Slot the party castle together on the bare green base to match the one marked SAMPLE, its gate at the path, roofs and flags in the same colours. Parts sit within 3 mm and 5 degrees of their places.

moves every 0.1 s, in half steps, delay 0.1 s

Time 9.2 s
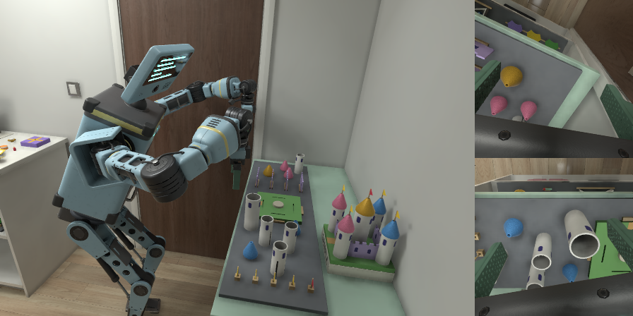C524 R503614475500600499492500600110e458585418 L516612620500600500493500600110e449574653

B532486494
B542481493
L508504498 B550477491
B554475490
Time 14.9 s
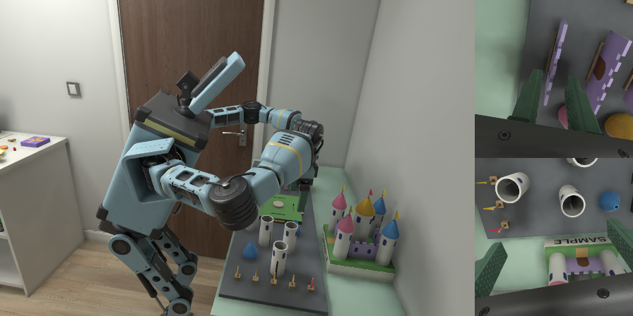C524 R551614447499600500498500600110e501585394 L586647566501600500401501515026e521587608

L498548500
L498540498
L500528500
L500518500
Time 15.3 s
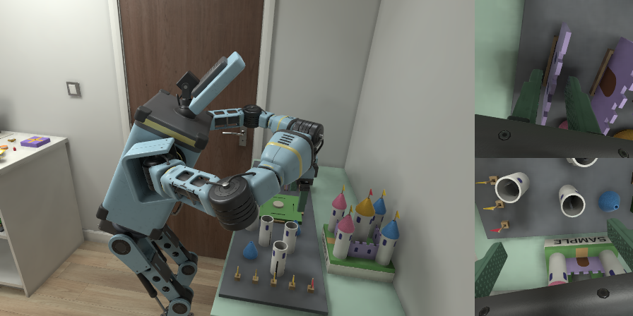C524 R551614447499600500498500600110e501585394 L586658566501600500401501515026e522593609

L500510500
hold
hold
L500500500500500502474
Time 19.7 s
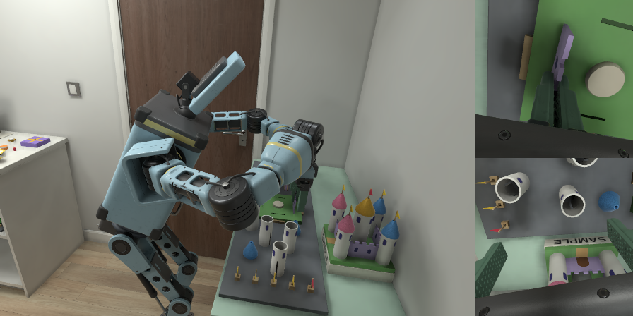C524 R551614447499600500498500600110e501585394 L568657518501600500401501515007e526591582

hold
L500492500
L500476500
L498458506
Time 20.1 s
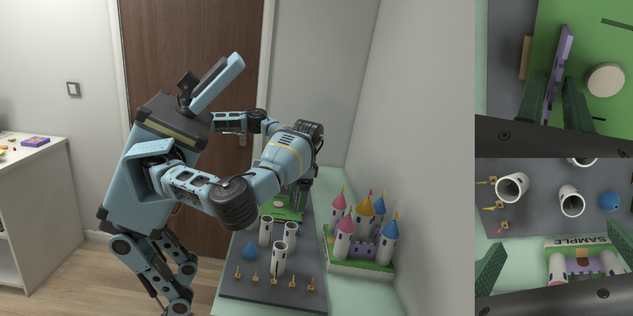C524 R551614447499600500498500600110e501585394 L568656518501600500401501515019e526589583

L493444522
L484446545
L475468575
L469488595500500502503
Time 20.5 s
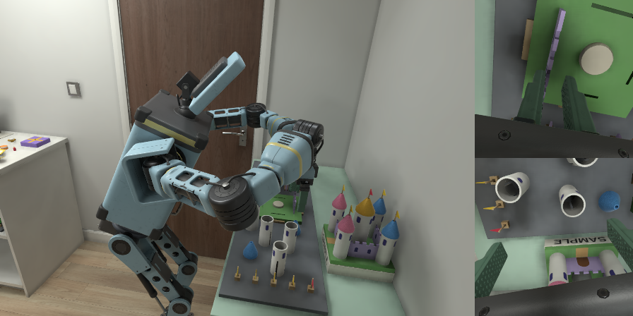C524 R551614447499600500498500600110e501585394 L566646523501600500401501515019e525584589

L467496601
L467496599e465488599
L467494597e461490591
L467494591e457492585
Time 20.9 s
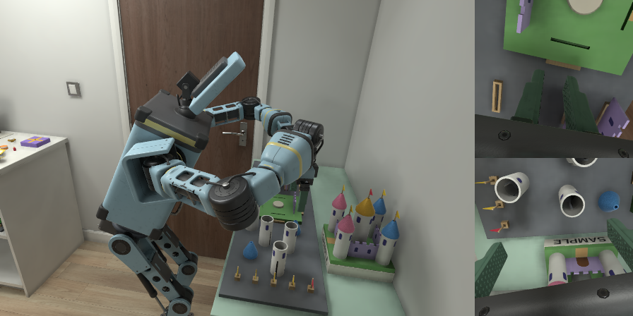C524 R551615447499600500498500600110e501585394 L558644547501600499401501515022e517581616

L471496585
L476498571
L480496557500500502500
L484498545
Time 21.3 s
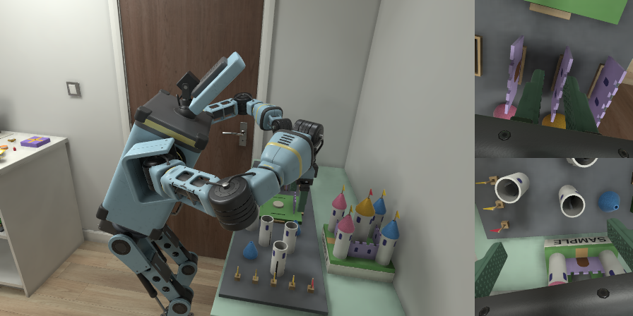C524 R551614447499600500498500600110e501585394 L553643563501600499401501515022e510581628

L489498532
L493498520
hold
L500500502
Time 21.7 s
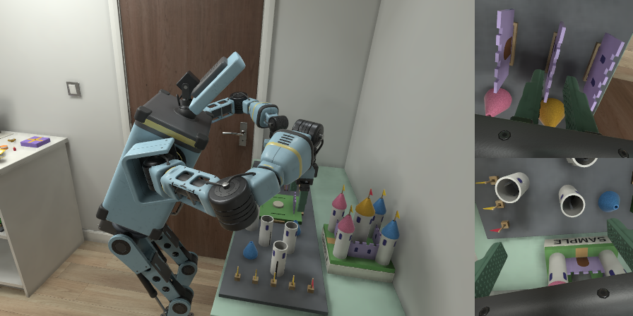C524 R551614447499600500498500600110e501585394 L550643571500600499401500515022e505582634

hold
hold
L500514500
L500530502
L500546502
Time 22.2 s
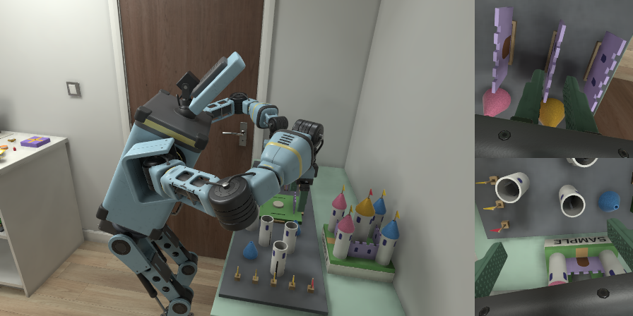C524 R551614447499600500498500600110e501585394 L550646571500600499401500515022e506583634

L500552502502502500500
L500548502e506514496
L500540502500500500500
L502528500
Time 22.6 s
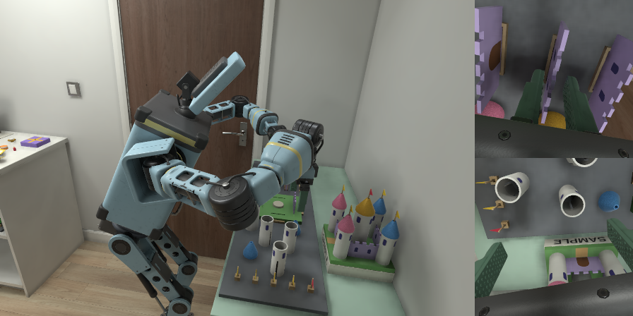C524 R551614447499600500498500600110e501585394 L551656572500600500401500516022e507587634

L500522500500500500478
hold
L500502500
hold
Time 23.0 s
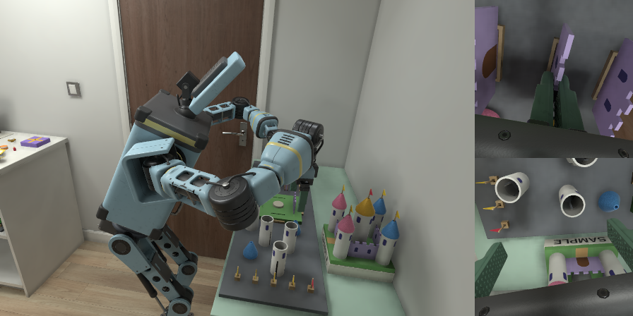C524 R551614447499600500498500600110e501585394 L551659572500600500401500516004e507589634

L498496500
L500480500
L500460496500502500500
L501442482500512500500
L499434464500524500500
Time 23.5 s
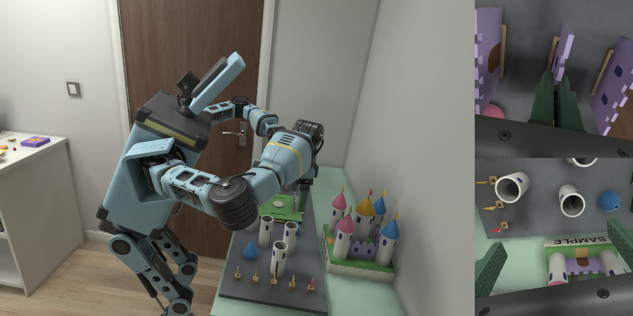C524 R551614447499600500498500600110e501585394 L551653571500600500402500518003e507585633

L500450438500540500500
L499474418500554502500e536480443
L499484410500560502500
L499484408498560500500
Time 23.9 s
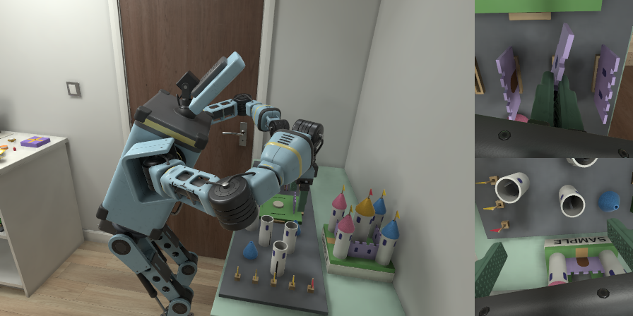C524 R551614447499600500498500600110e501585394 L550644556500600500413500550003e514581621

L497486410498560500500
L499484410500560500500
L499484410500560500500
L499484410498560500500e523492421
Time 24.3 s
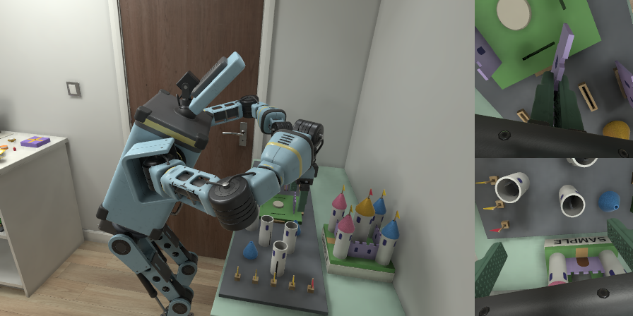C524 R551614447499600500498500600110e501585394 L550641539500600500440500580003e520581609

L499484410498560500500
L499484410498560498500
L497488412500560498500
L499494416500556500500
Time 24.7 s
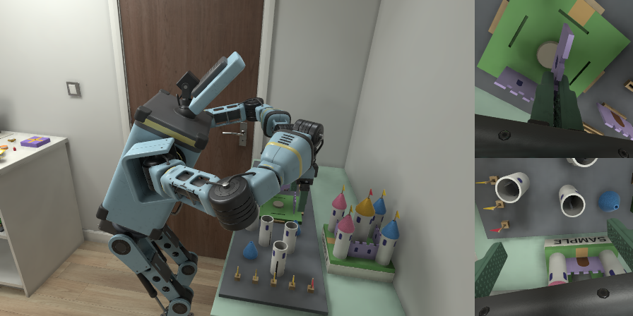C524 R551614447499600500498500600110e501585394 L549637518500600499483501598003e524580592

L500524438498540500500
L499556466498524498500
L498564486500512500500
L500554498
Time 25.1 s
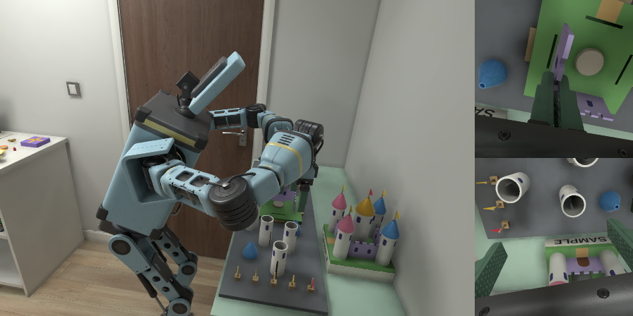C524 R551614447499600500498500600110e501585394 L549642504500600499515501599003e526585579

L500540500
L498528500
L500514500
hold
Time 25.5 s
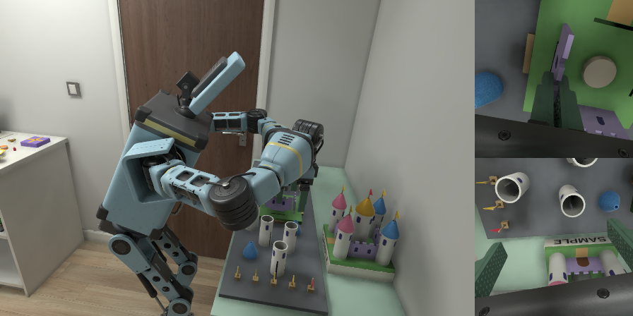C524 R551614447499600500498500600110e501585394 L549652504499600500516500599003e526590578

hold
hold
L502504502498500498500
L504508502
L504510500500498498500
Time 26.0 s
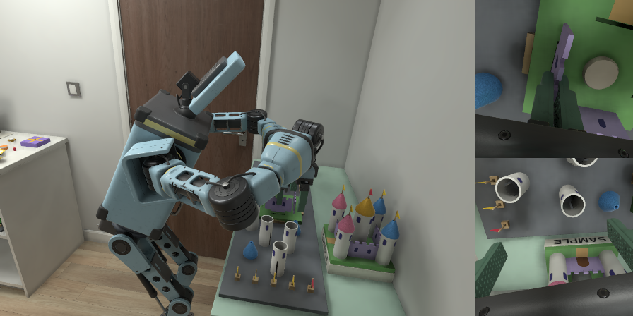C524 R551614447499600500498500600110e501585394 L549653504500600499516501599003e526590578

L502510500
L500510500
L500510500
L500510500
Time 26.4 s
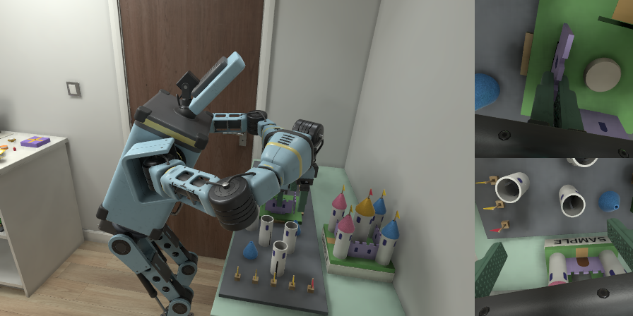C524 R551614447499600500498500600110e501585394 L550655504501600499515501599003e527592578

L500510500
L500510500
L500512500
hold
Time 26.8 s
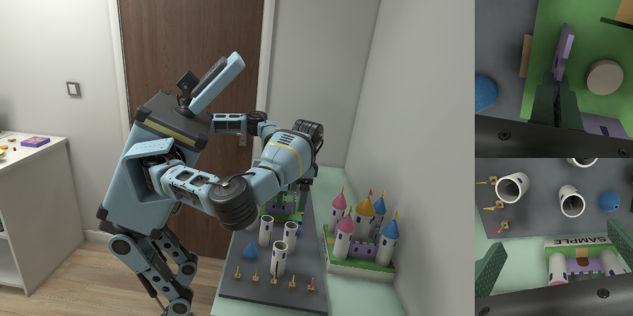C524 R551614447499600500498500600110e501585394 L550657504501600499515501599003e527592578

hold
hold
L500502500500500500516
hold
L500502500
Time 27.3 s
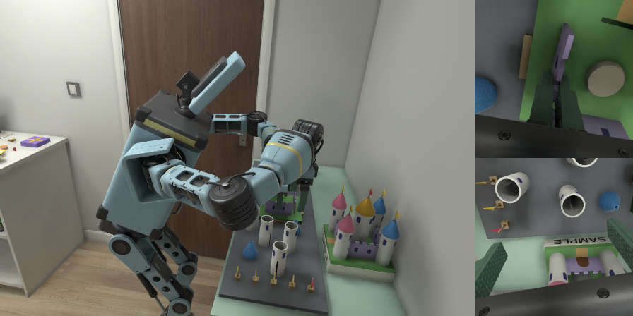C524 R551614447499600500498500600110e501585394 L550658504501600499515501599018e527593578

hold
L500492500
L500476500
L502458506500496500500e498470506
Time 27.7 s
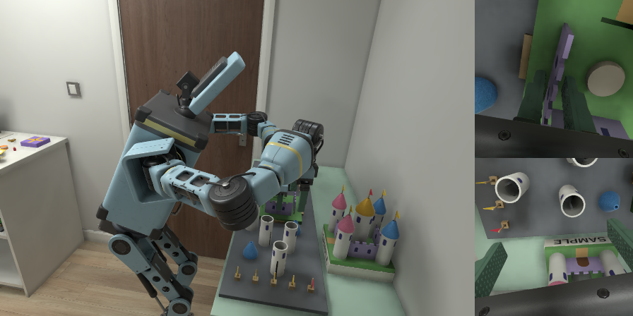C524 R551614447499600500498500600110e501585394 L550656504501600499515501599019e527592578

L507446522500486500500
L513446542500472500500
L518468565500456500500
L523490579500444502500
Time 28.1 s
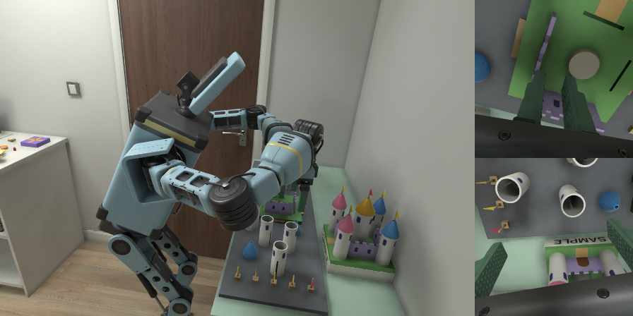C524 R551614447499600500498500600110e501585394 L552646513502600499494501600019e526585586

L525498585500440502500
L525496585500442500503
L525496585500442500500
L523496585500442500500e482490561
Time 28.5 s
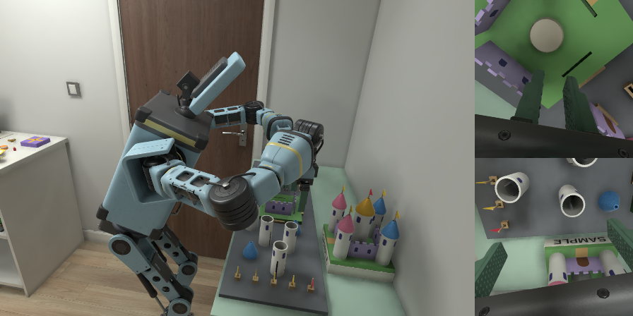C524 R551614447499600500498500600110e501585394 L557645530501600499456501590022e524585598

L525496585500442500500e480490557
L525496581500442500500e478494555
L523498583500442502500e478496551
L521498581500444502500
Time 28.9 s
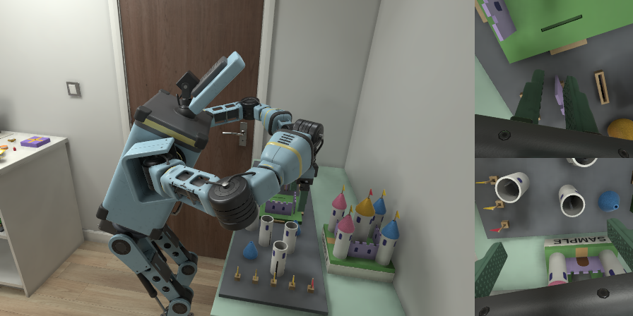C524 R551615447499600500498500600110e501585394 L563644551501600499417501556022e518583614

L522496571500450500500
L518498561502458500500
L514496549502466500500
L511498538500474500500
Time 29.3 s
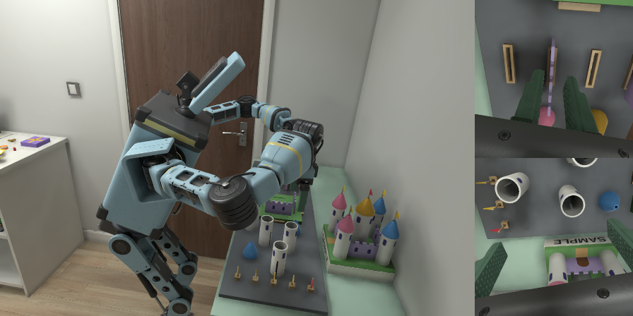C524 R551614447499600500498500600110e501585394 L567644564500600500404501529022e515583620

L507498528500480500500
L505500518500488500500
hold
hold
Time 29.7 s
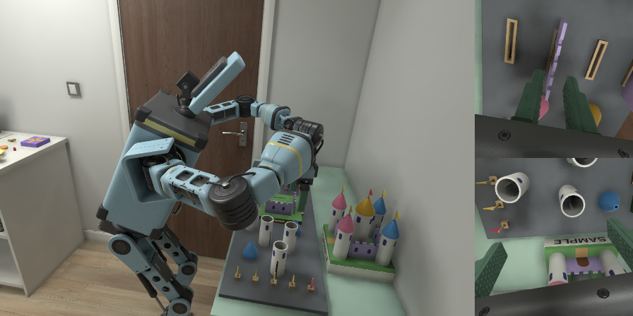C524 R551614447499600500498500600110e501585394 L569643569501600499401501516022e513583623

hold
L500514500
L498528500
L498542500500498500500
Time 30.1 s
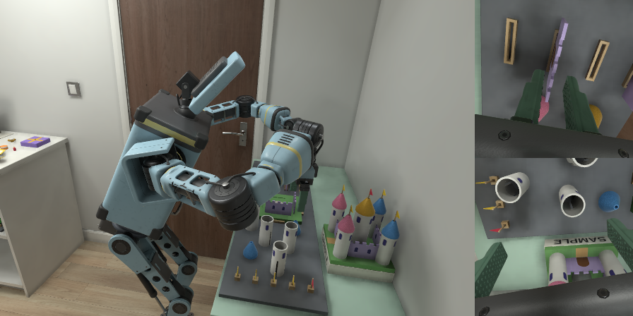C524 R551614447499600500498500600110e501585394 L568645569500600500401501516022e513584623

L498550500
L498548500
L500538500
L500528500
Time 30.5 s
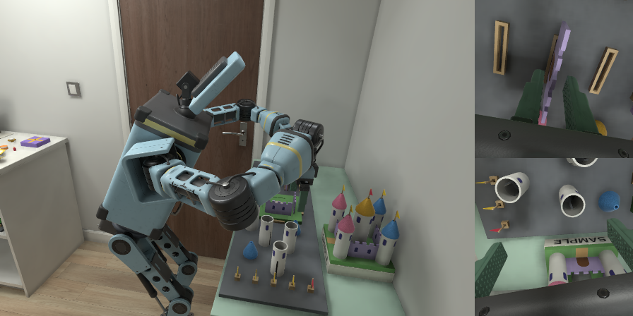C524 R551614447499600500498500600110e501585394 L568655569500600500401500515022e514589624

L500518500
L500510500
hold
hold
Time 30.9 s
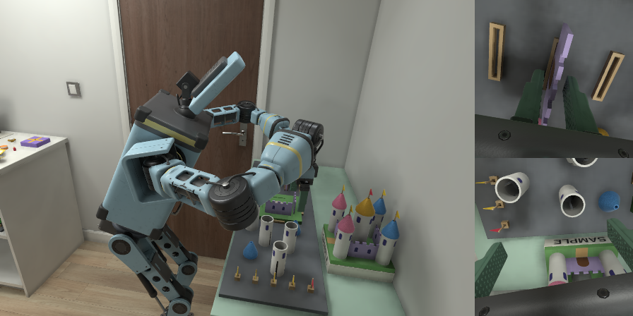C524 R551614447499600500498500600110e501585394 L568659569501600500401501515022e515591623

L500500500500500500478
hold
hold
hold
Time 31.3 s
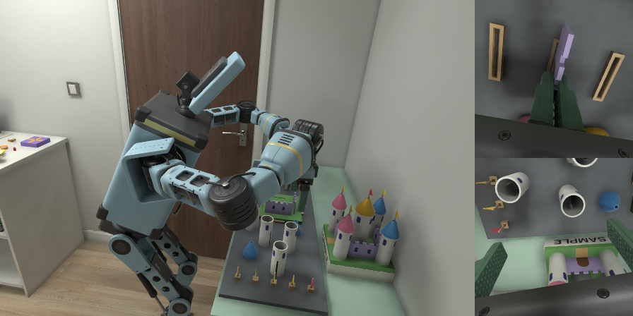C524 R551614447499600500498500600110e501585394 L568659569501600500401501515004e515591623

L500496500e500490498
L500480500
L496464494
L481458473
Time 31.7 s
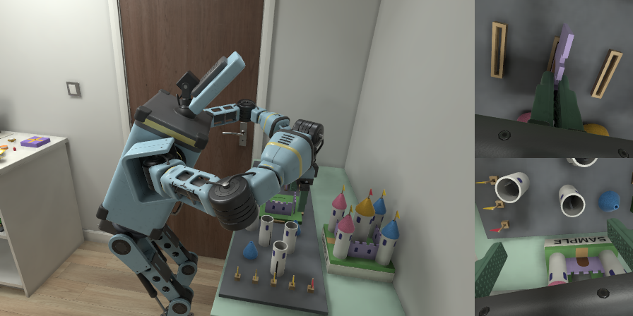C524 R551614447499600500498500600110e501585394 L568656569501600499401501515003e514589623

L466460451
L452474430
L443488418
L439496414
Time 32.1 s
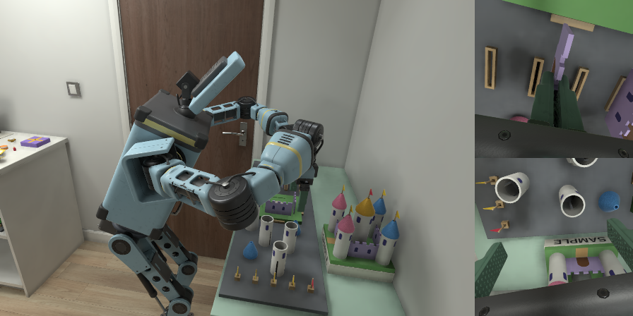C524 R551614447499600500498500600110e501585394 L560649557501600500401501515003e515585621

L439494414e517484457
L441494416e518484453
L441494418e518488449
L447496424e516488449
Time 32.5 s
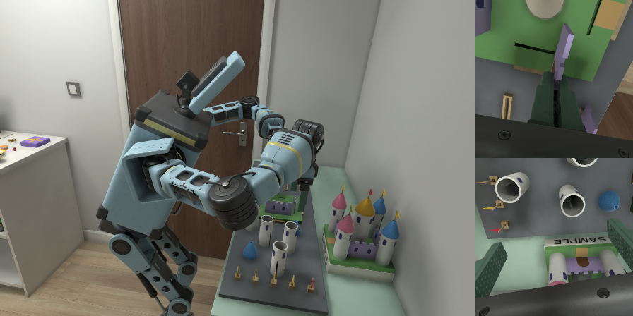C524 R551615447499600500498500600110e501585394 L546648538501600500401501515003e519582611

L456496434
L464510451
L475516465
L487522482
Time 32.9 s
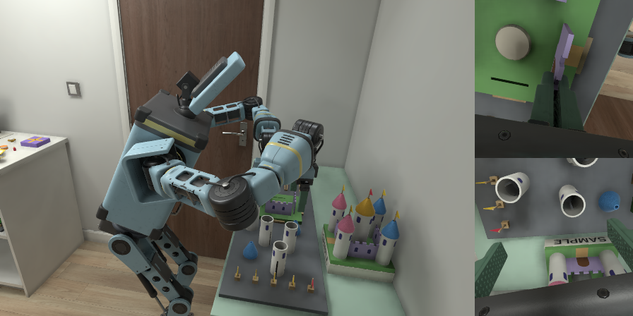C524 R551614447499600500498500600110e501585394 L537649524501600500401501515003e522580600

L496520494
L500512498
hold
L500500500
